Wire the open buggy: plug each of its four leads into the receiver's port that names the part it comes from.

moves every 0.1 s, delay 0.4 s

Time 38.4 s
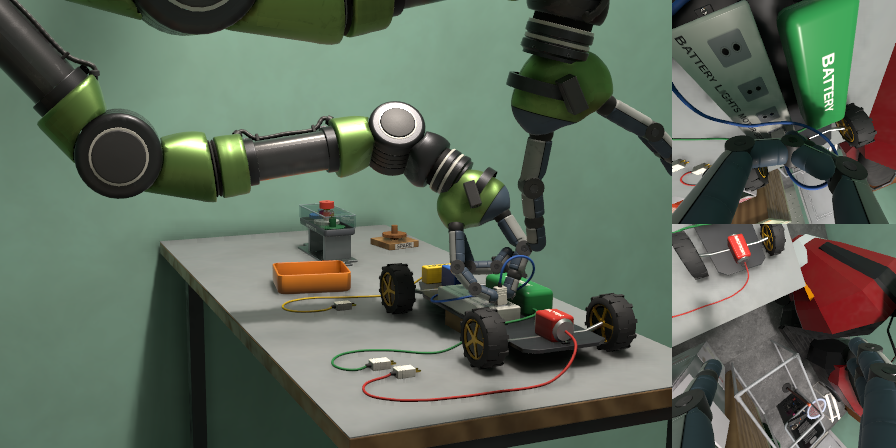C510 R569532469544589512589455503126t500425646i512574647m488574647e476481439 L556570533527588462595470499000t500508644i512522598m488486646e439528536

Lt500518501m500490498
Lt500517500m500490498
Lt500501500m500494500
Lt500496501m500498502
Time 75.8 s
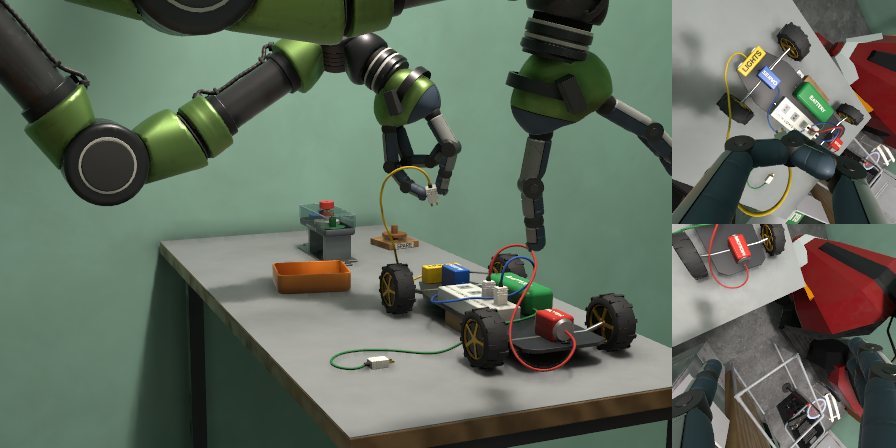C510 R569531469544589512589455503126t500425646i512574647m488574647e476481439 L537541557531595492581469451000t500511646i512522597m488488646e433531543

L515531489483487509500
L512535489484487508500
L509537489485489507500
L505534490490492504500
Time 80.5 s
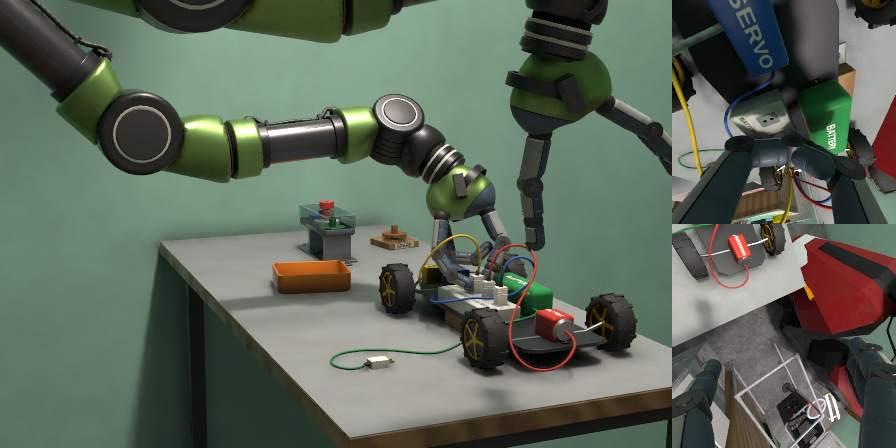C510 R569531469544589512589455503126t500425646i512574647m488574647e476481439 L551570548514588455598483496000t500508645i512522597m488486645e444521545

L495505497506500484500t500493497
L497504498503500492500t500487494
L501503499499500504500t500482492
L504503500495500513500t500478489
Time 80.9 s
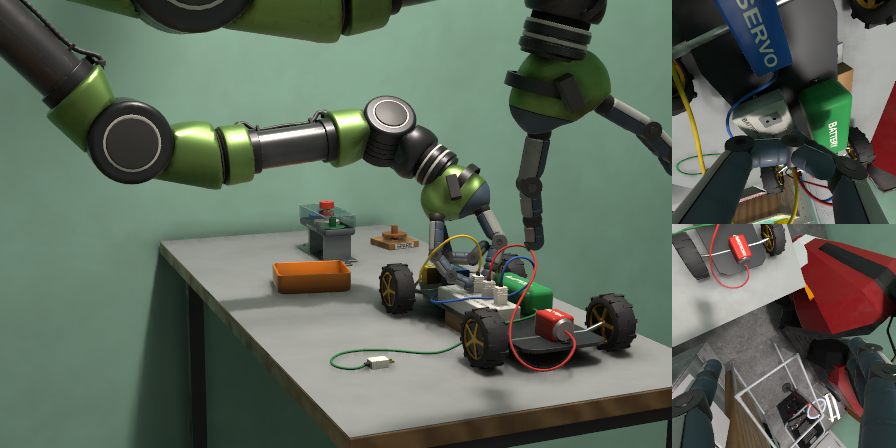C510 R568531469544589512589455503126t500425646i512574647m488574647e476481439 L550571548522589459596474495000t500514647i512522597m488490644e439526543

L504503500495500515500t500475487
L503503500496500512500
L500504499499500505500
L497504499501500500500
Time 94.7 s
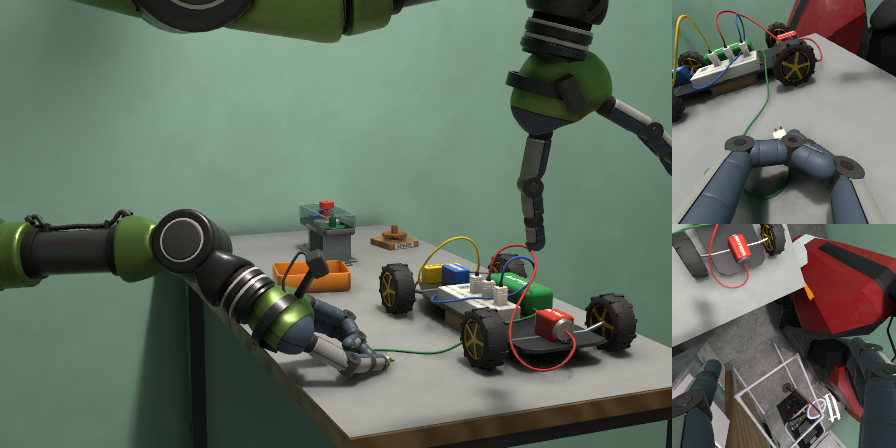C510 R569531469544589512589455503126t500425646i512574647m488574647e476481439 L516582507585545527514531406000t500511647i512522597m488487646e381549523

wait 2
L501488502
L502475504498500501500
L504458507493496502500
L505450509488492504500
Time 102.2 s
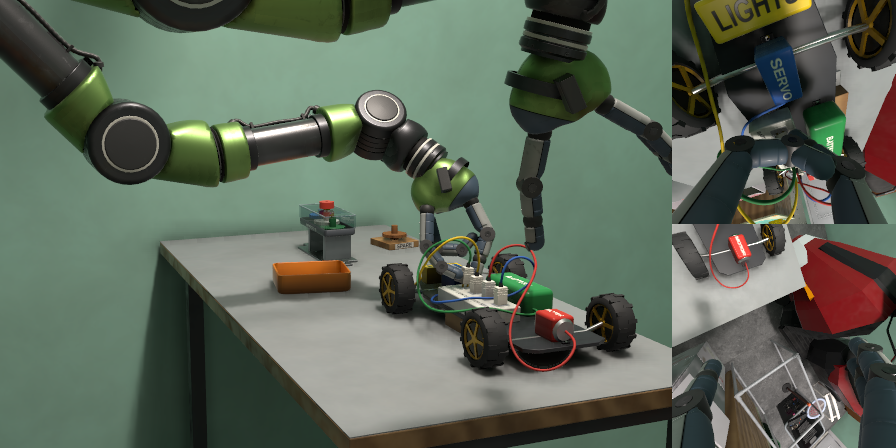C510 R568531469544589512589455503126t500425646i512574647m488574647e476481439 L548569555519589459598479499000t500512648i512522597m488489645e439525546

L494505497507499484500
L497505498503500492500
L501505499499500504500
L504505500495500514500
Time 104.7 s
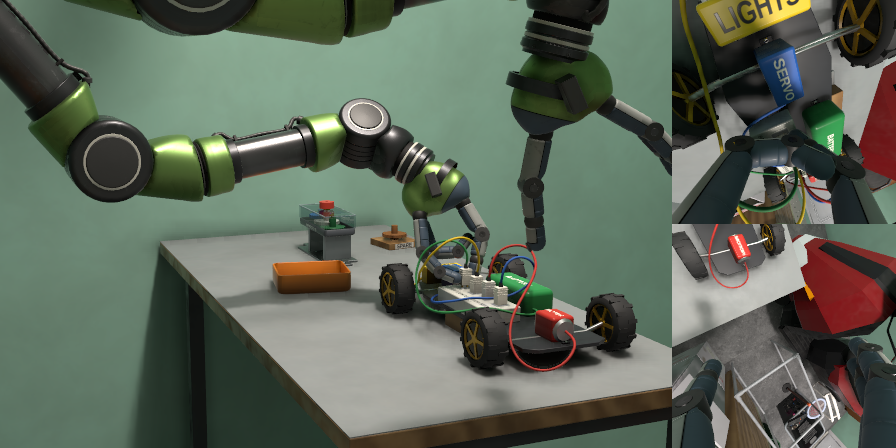C510 R569531469544589512589455503126t500425646i512574647m488574647e476481439 L547570555529588464595468498000t500513648i512522597m488489646e433530544

Lt500499501m500492502
Lt500494503m500495502
Lt500490503m500500502
Lt500492502
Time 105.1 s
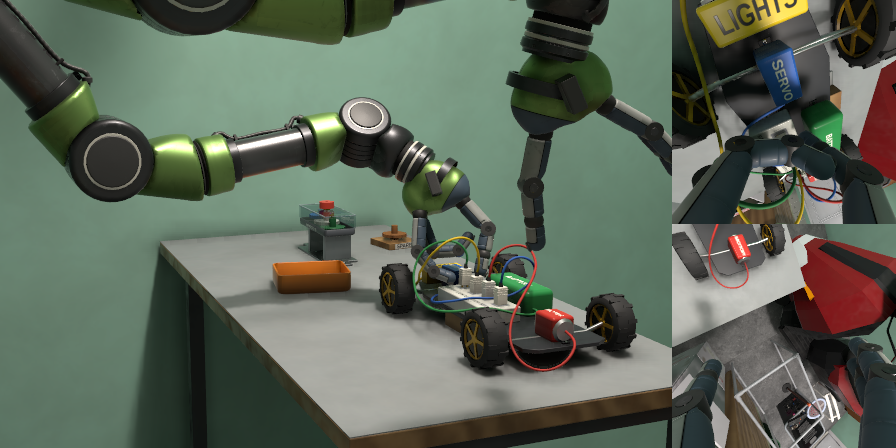C510 R569531469544589512589455503126t500425646i512574647m488574647e476481439 L547569555529588464595468498004t500523646i512522597m488482644e434530544

Lt500498500m500502501
Lt500503499m500502501
hold
Lt500503499m500500501
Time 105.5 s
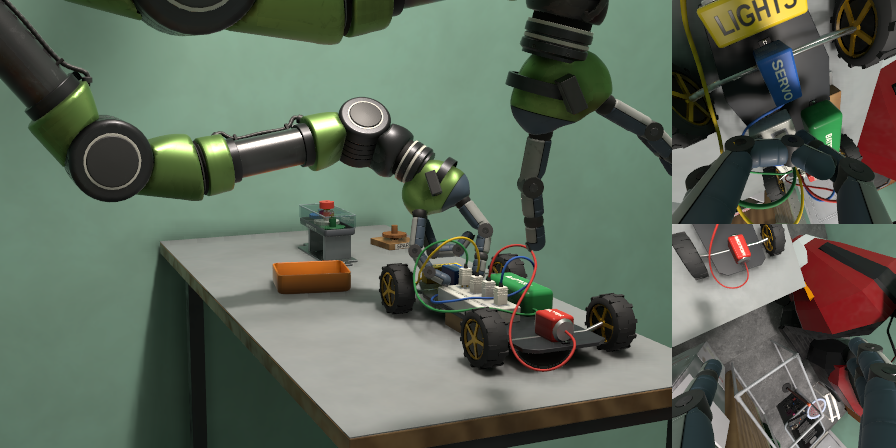C510 R569531469544589512589455503126t500425646i512574647m488574647e476481439 L547569555529588464595468498002t500518648i512522597m488475646e434530544

Lm500498501
Lm500496500
L500498498499500501500m500494500
L501495497498499503500m500493499
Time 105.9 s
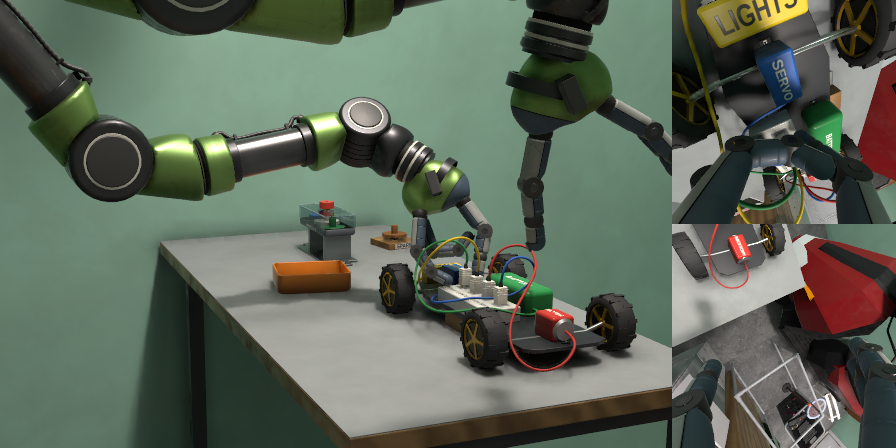C510 R569531469544589512589455503126t500425646i512574647m488574647e476481439 L547569555529588464595468498002t500519648i512522597m488477646e434530544

L502493497498499503500m500493499
Lm500498500
Lt500499499m500503501
Lt500498499m500505501
Lt500498499
Lt500499499
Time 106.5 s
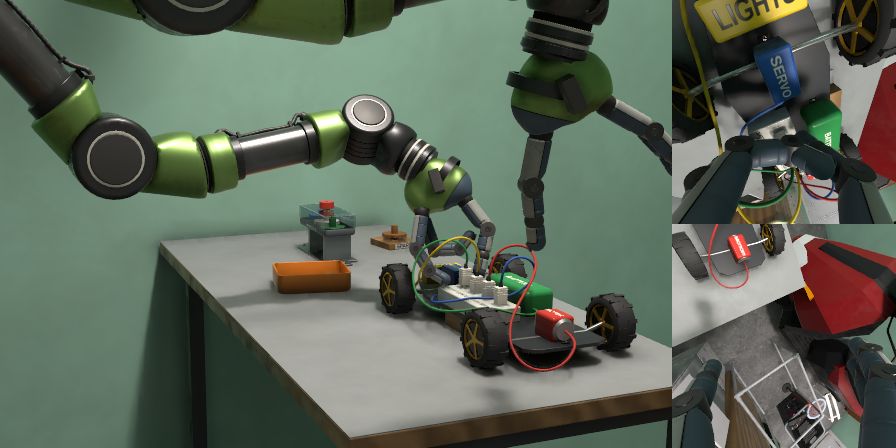C510 R569531469544589512589455503126t500425646i512574647m488574647e476481439 L548569555528588462595470499005t500519647i512522597m488472646e435529544

Lt500491499m500509500
Lm500516498
Lm500516497
Lt500496500m500517496
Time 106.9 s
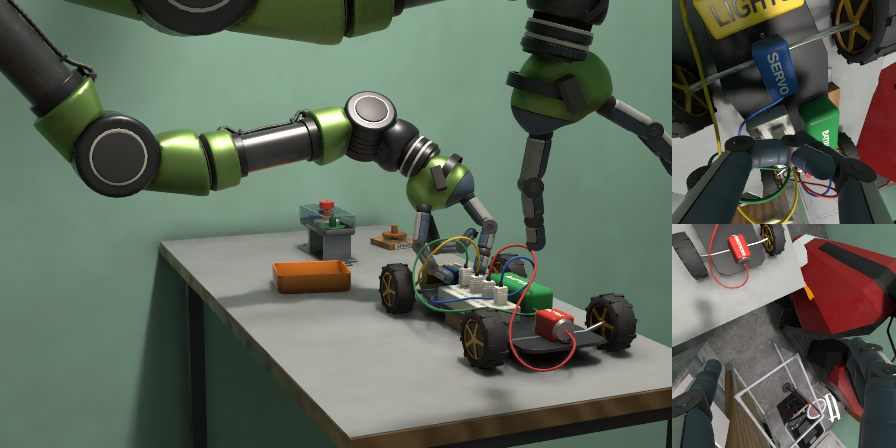C510 R569531469544589512589455503126t500425646i512574647m488574647e476481439 L548568554527589462596471499003t500518646i512522597m488474646e435529544

Lt500495499m500517495
Lt500493499m500517494
Lt500490497
Lt500487495
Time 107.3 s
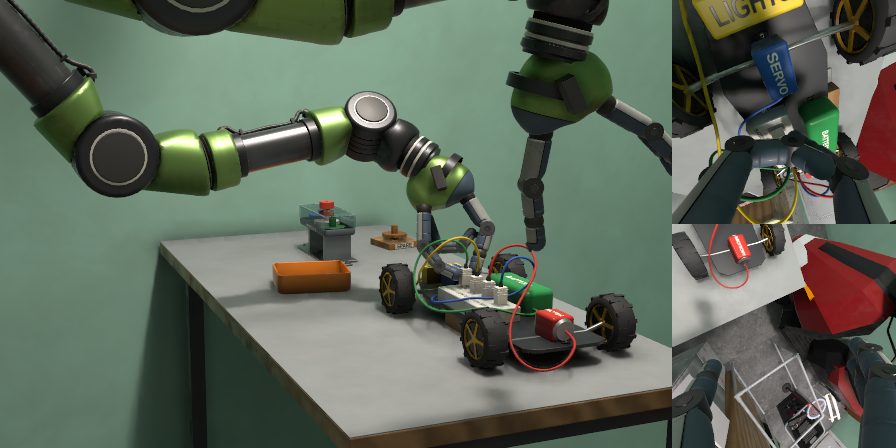C510 R569531469544589512589455503126t500425646i512574647m488574647e476481439 L548568554527589462596471499000t500511646i512522597m488485646e435529544

Lt500485493
Lt500483491
hold
hold
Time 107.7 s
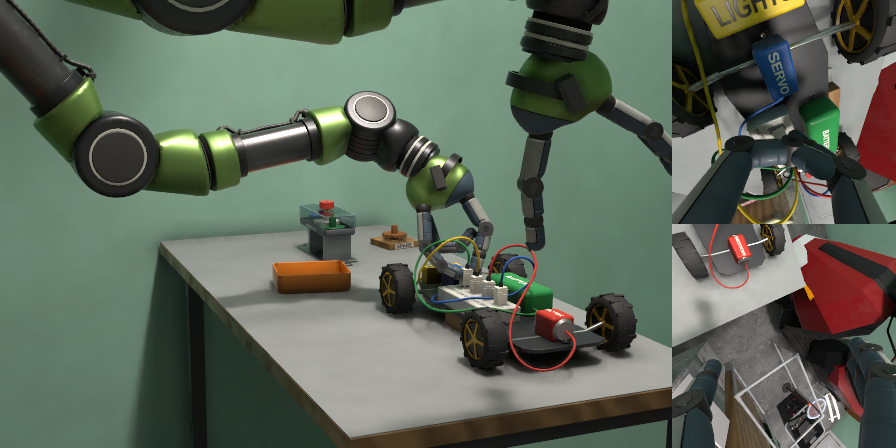C510 R569531469544589512589455503126t500425646i512574647m488574647e476481439 L548568554527589462596471499000t500512647i512522597m488488646e435529544

L499499499500500500500
hold
hold
L502503500497500507500
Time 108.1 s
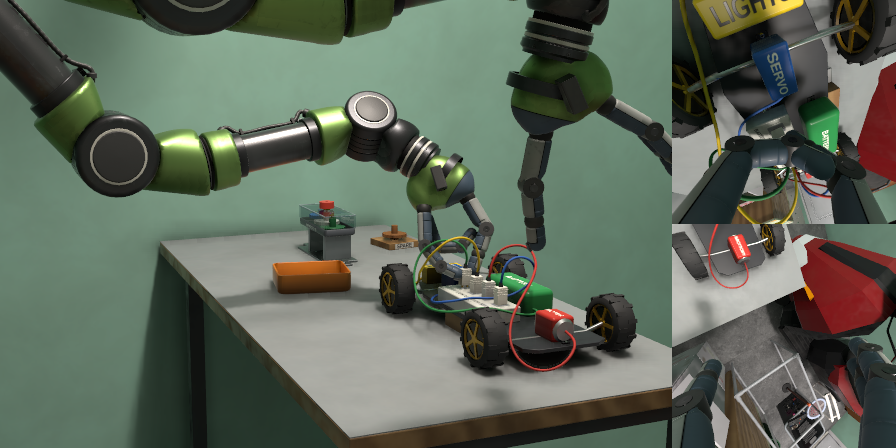C510 R569531469544589512589455503126t500425646i512574647m488574647e476481439 L548568554527589462596471499000t500509645i512522597m488486646e435529544

L504507500495500513500
L504507501495500513500
L502506500498500507500
L498505498502499496500t500501501
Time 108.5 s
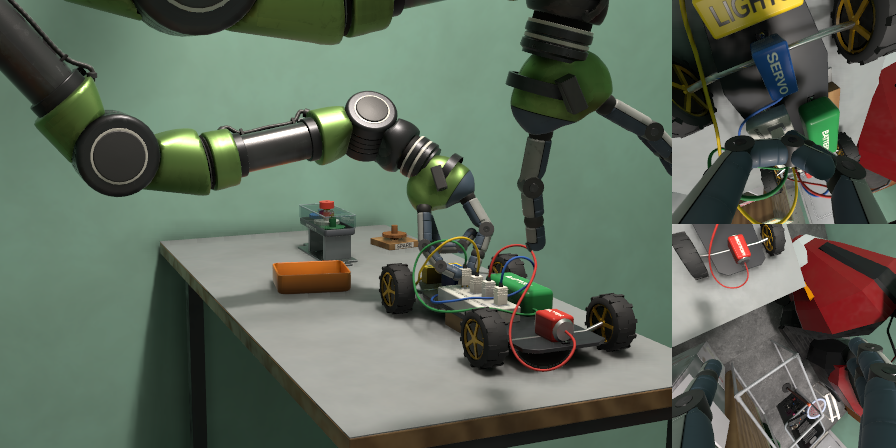C510 R569531469544589512589455503126t500425646i512574647m488574647e476481439 L548568554526589462596471499000t500509645i512522597m488486646e436528544

L494505497506499486500t500503502
L492505496509499480500t500504503
L492504496509500479500t500500501
L495503497507500484500t500494499
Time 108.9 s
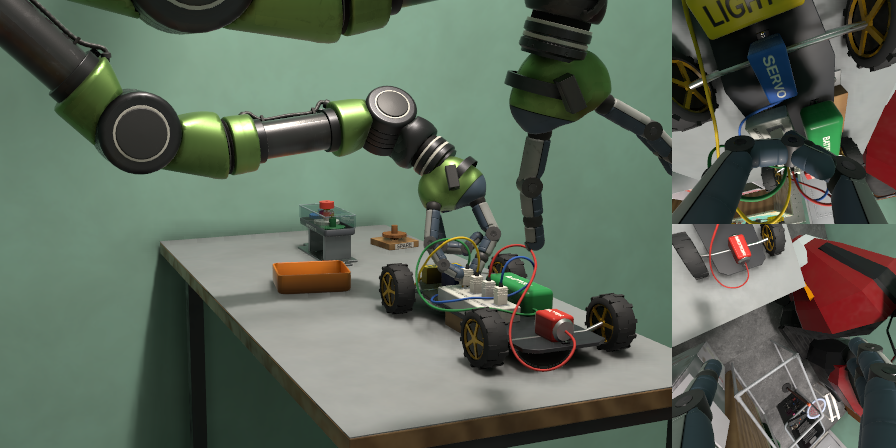C510 R568531469545589512589455503126t500425646i512574647m488574647e476481439 L549568555516589457598482500000t500508645i512522597m488485646e442522547

L498503498503500492500t500487495
L502502500499500504500
L505503501495500513500
L508503502493500520500
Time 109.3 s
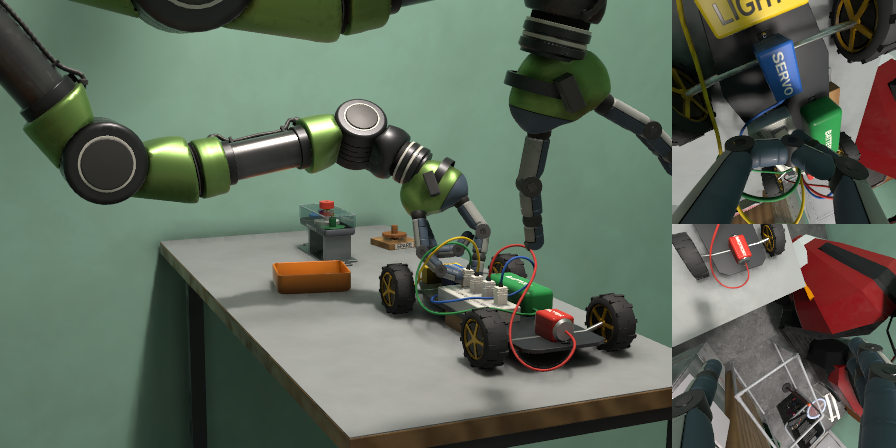C510 R568531469544589512589455503126t500425646i512574647m488574647e476481439 L547569554532588464594465499000t500516648i512522597m488491645e433531543

L508504502492500521500
L506504502494499516500
L503503501498499507500t500496498
L499502500503499495500t500496497
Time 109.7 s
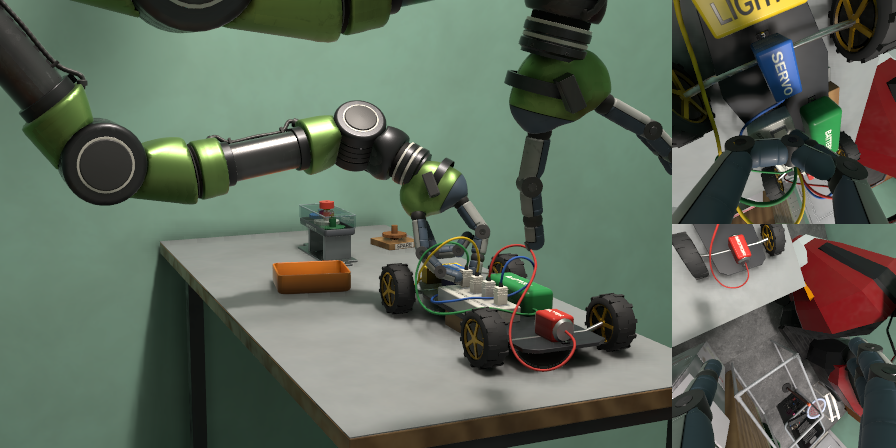C510 R568531469544589512589455503126t500425646i512574647m488574647e476481439 L548569554530588463594467499000t500513647i512522597m488489645e432531543

L496502498506500486500t500496497
L494502497509500480500t500494496
L493502497509500478500t500492496
L495502498507499484500t500489496
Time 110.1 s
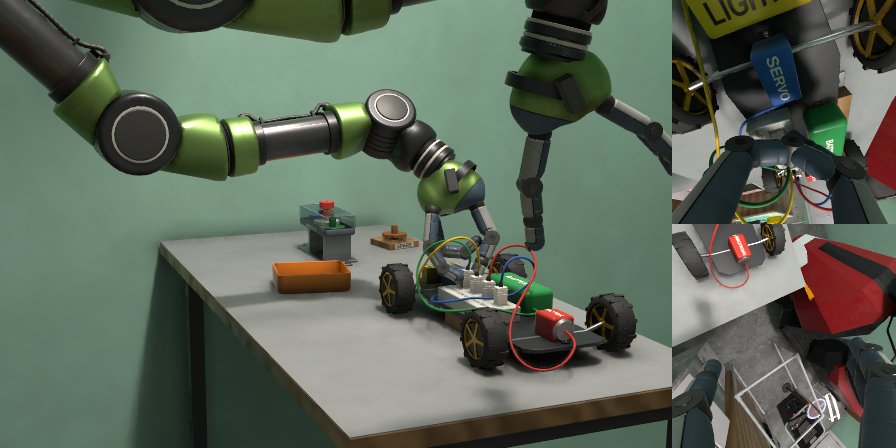C510 R568531469544589512589455503126t500425646i512574647m488574647e476481439 L549570554516589457599483501000t500510646i512522597m488486646e442522547

L497502499503499492500
L501501500499500504500
L505502501495500513500
L507502502492500520500
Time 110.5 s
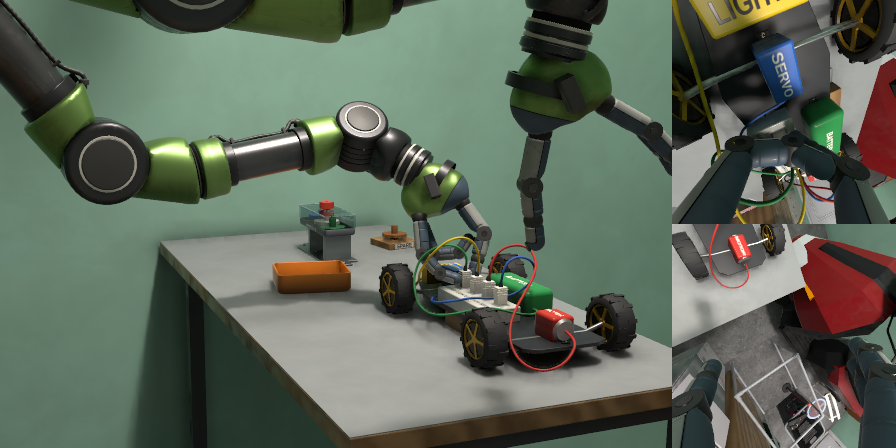C510 R569531469544589512589455503126t500425646i512574647m488574647e476481439 L547570554534587465593463498000t500512645i512522597m488489645e433531543

L508503502492500521500
L506503502494500516500
L503503501498500507500
L499502500503499495500
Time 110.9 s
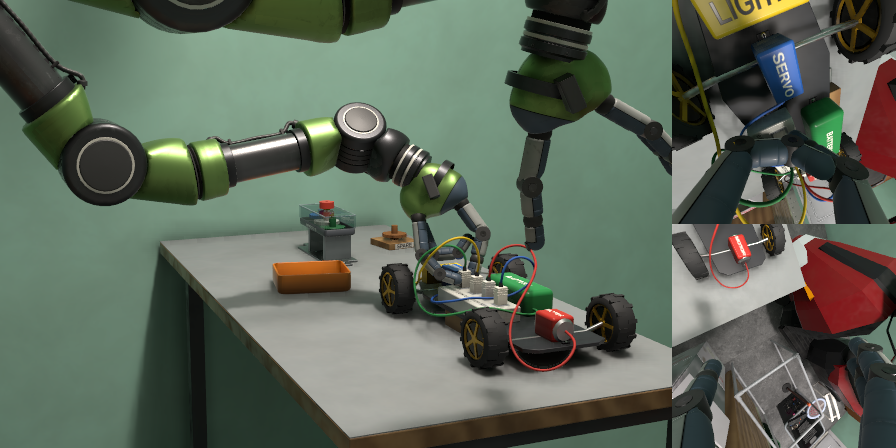C510 R568531469544589512589455503126t500425646i512574647m488574647e476481439 L548570554530588463594467499000t500511646i512522597m488488645e432531543

L496502499506499486500
L494502498508499482500
L494502497507500483500
L497502498504500491500
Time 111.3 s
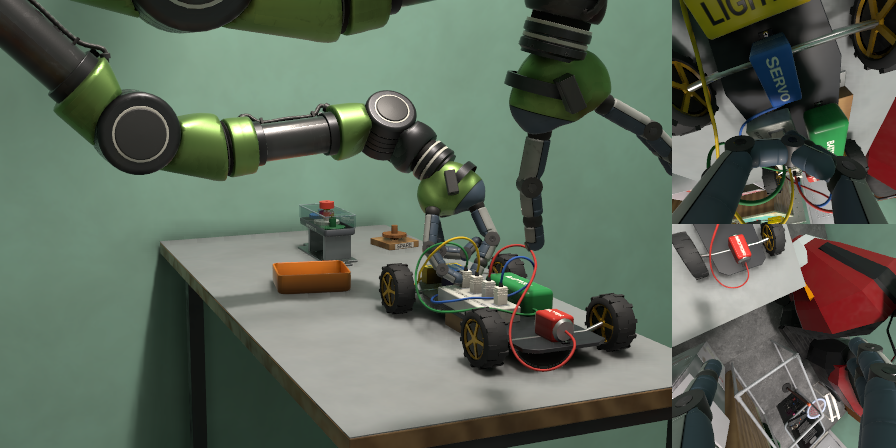C510 R568531469544589512589455503126t500425646i512574647m488574647e476481439 L549570554515589457599483500000t500508645i512522597m488485646e442522547

L500501499500500500500t500498500
L501499500498500505500t500496499
L502496501498500506500t500494499
L502496501t500490497
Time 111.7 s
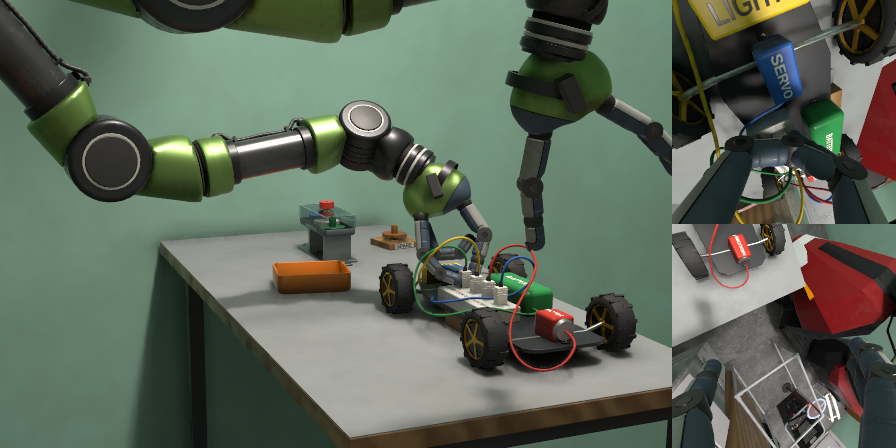C510 R569531469544589512589455503126t500425646i512574647m488574647e476481439 L548570554532588464594465499000t500511646i512522597m488488645e434530543

Lt500488496
Lt500487494
L500497500
hold
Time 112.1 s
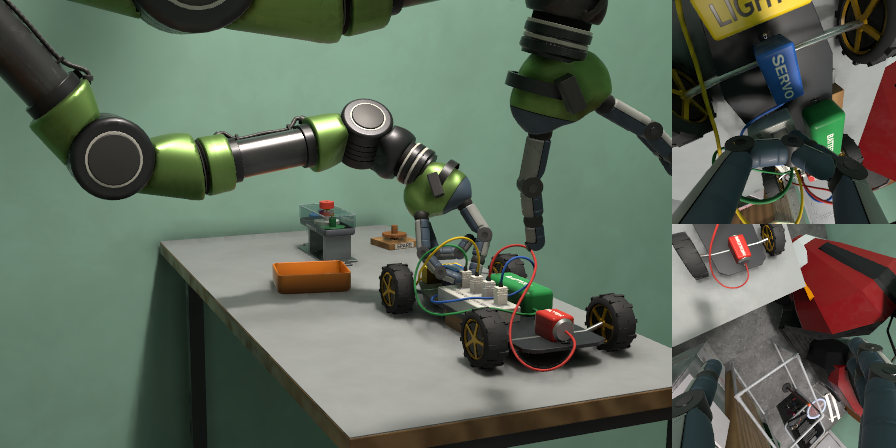C510 R569531469544589512589455503126t500425646i512574647m488574647e476481439 L548570554528588462595469499000t500512647i512522597m488489645e434530544

hold
Lt500513500m500488500
Lt500514499m500490498
Lt500513498
Lt500507499m500489499
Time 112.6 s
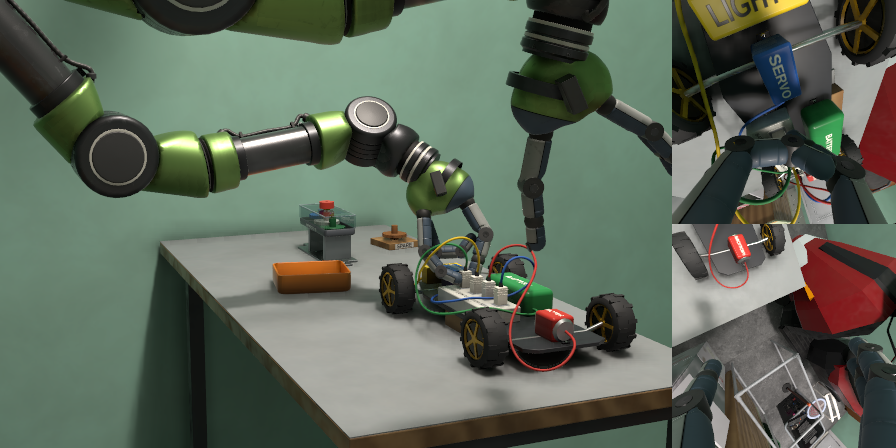C510 R569531469544589512589455503126t500425646i512574647m488574647e476481439 L548570554527588462596471499000t500510646i512522597m488487646e435529544

Lt500499500m500495501
Lt500494502m500498502
Lt500490503
Lt500495501m500502501
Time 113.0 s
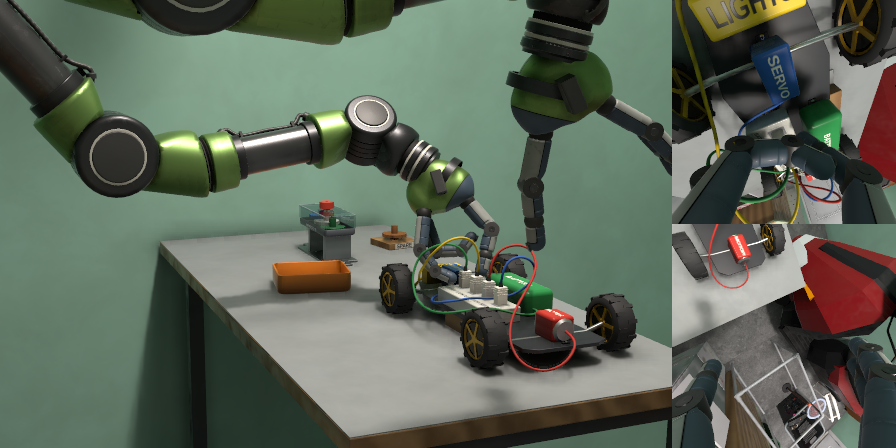C510 R569531469544589512589455503126t500425646i512574647m488574647e476481439 L548569554527588462595470499004t500521645i512522597m488478644e435529544

Lt500499500
Lt500502499
Lt500502499
hold
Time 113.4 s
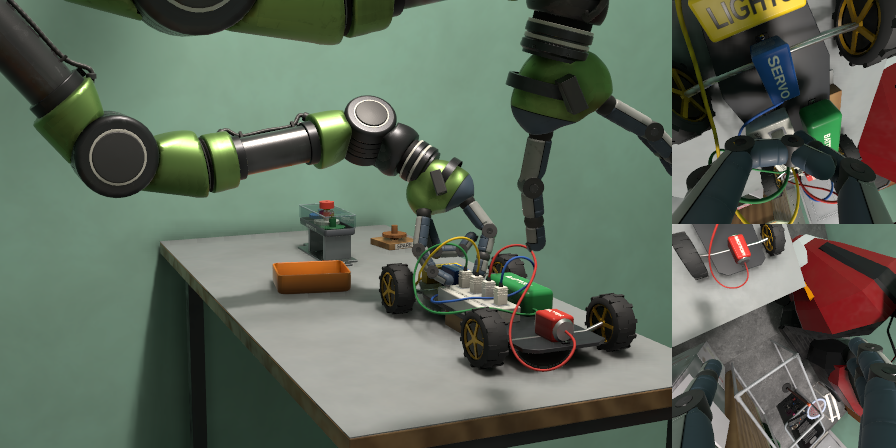C510 R569531469544589512589455503126t500425646i512574647m488574647e476481439 L548569555527588462595470499002t500517646i512522597m488474646e435529544

hold
Lt500501500
L498495503t500511500i500468543m500498500
L495487509t500519500i500453547m500490500
L492476517t500526500i500440542m500481500
L489465524t500530499i500453516m500475500
L488455525t500529499i500459504m500472500
L489447523t500525500i500464501m500472500
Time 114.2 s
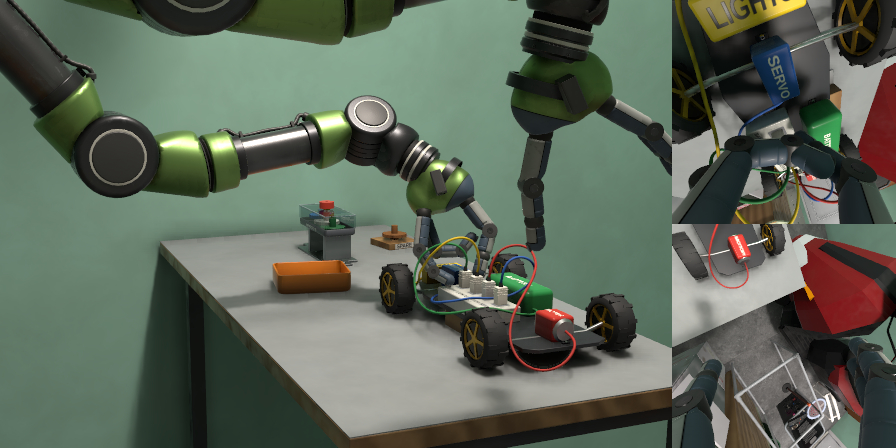C510 R569531469544589512589455503126t500425646i512574647m488574647e476481439 L548569555527588462595470499004t500519646i512520605m488475646e435529544

L490441518t500524500i500467500m500475500
L490438513
L482441506i500489499
L470449499
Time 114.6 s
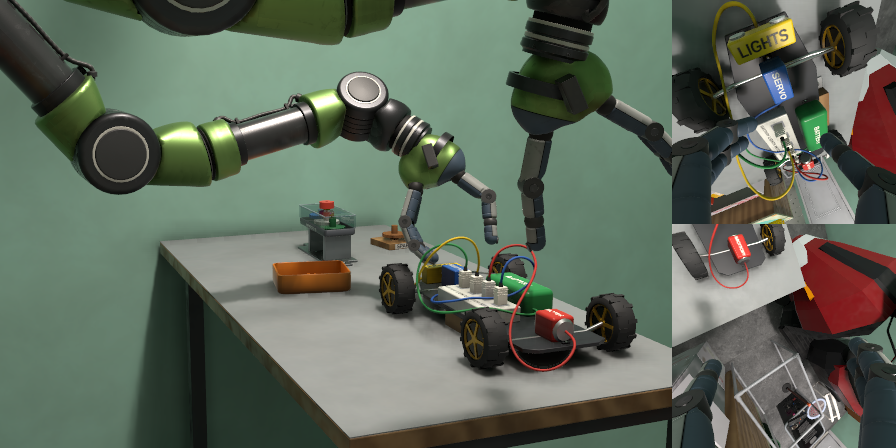C510 R569531469544589512589455503126t500425646i512574647m488574647e476481439 L546559562527588462595470499078t500551646i512460647m488451647e435528547

L458459493
L452470489
L453479487
L460485488
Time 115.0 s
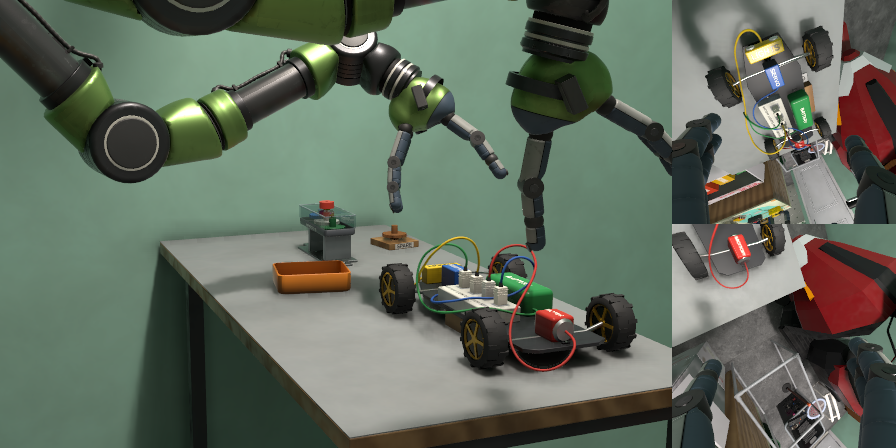C510 R569531469544589512589455503126t500425646i512574647m488574647e476481439 L543542567528588462595470499126t500574646i512428647m488427647e437525551

L472490491
L484495495
L493498497
hold
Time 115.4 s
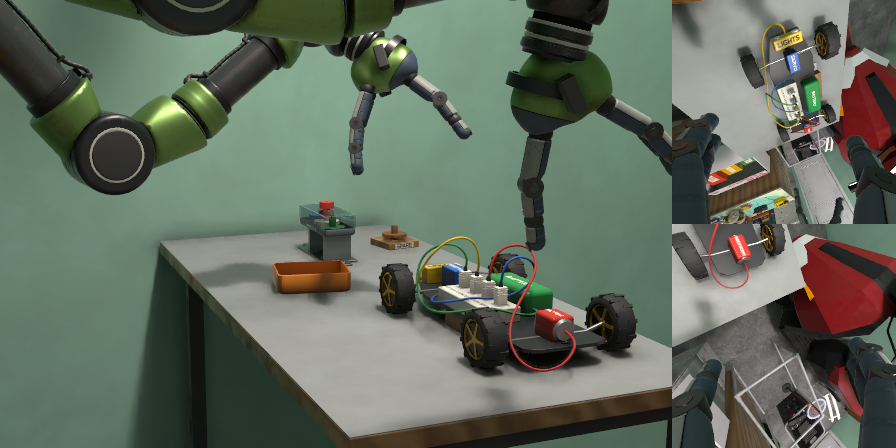C510 R569531469544589512589455503126t500425646i512574647m488574647e476481439 L528528565528588463595470499126t500575646i512426647m488426647e431530550

hold
hold
hold
hold
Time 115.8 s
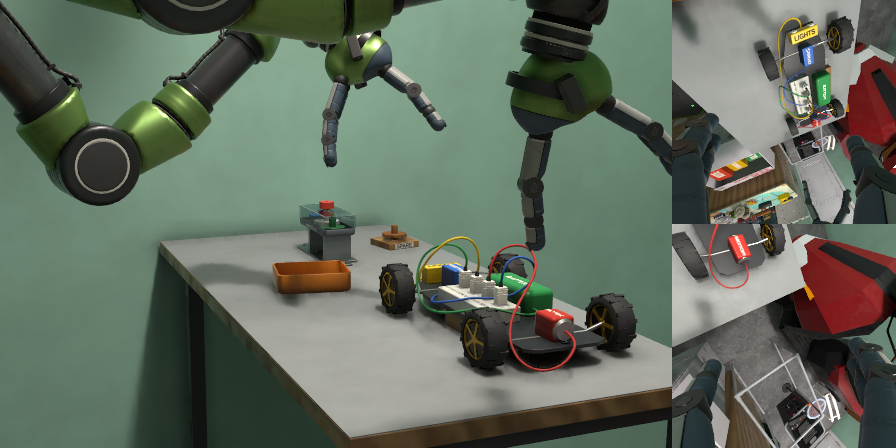C510 R569531469544589512589455503126t500425646i512574647m488574647e476481439 L521526563527588462595470499126t500575646i512426647m488426647e427532549

hold
hold
hold
hold
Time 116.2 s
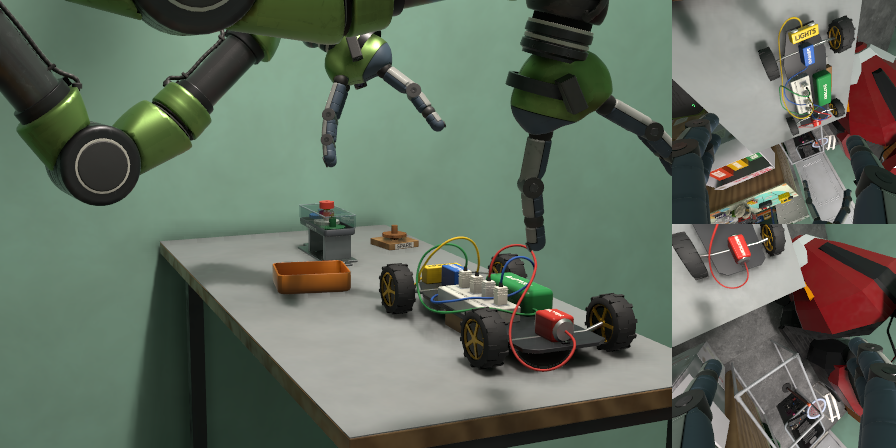C510 R569531469544589512589455503126t500425646i512574647m488574647e476481439 L521526563527588462595470499126t500575646i512426647m488426647e427532549

hold
hold
hold
hold
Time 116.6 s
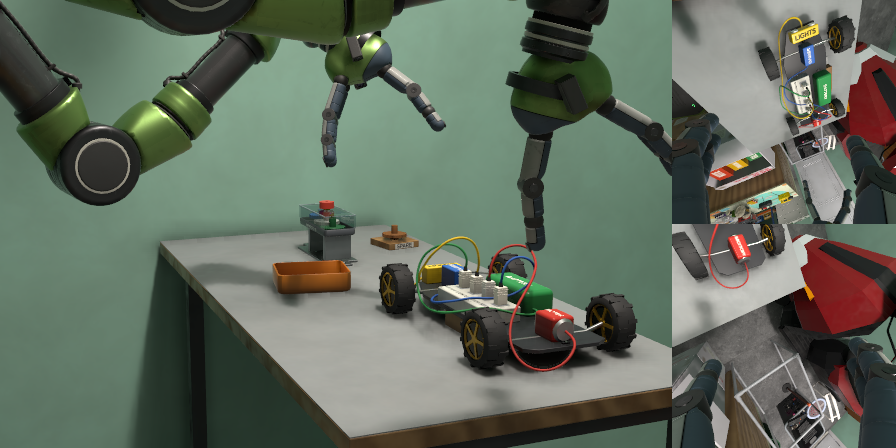C510 R569531469544589512589455503126t500425646i512574647m488574647e476481439 L521526563527588462595470499126t500575646i512426647m488426647e427532549

done
